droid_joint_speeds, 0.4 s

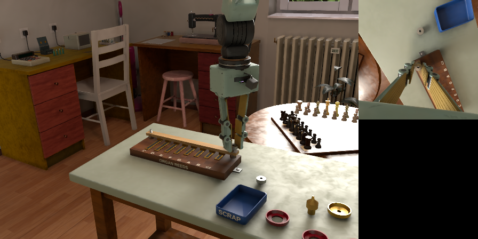R joints 46 48 105 0 27 167, 560 -554 838, 0 0 -100, 54 84 0, 26. Torso joints 150. Base. Camera 147 381 1326, 51 -78 -37, -85 -53 -4

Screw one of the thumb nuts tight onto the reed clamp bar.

[0.00, 0.00, 0.00, 0.00, 0.00, 0.03, 0.79, 0.000, 0.000, 0.000, 0.000]
